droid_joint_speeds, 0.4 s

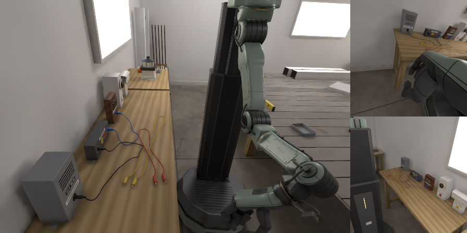R joints -6 32 71 -42 -105 119, 695 -96 69, 31 -15 -94, -46 -89 0, 11, tips 22 35 129, 24 77 130, 8 52 90, -14 48 80. Torso joints 651. Base. Camera 1010 -293 627, -87 -3 -49, -6 100 4

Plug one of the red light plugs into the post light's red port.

[0.00, 0.00, -0.01, 0.00, 0.00, 0.00, 0.90, 0.000, 0.000, 0.000, 0.000, 0.000, 0.000, 0.000, 0.000, 0.000, 0.000, 0.000, 0.000, 0.000, -0.228, 0.010, -0.237]
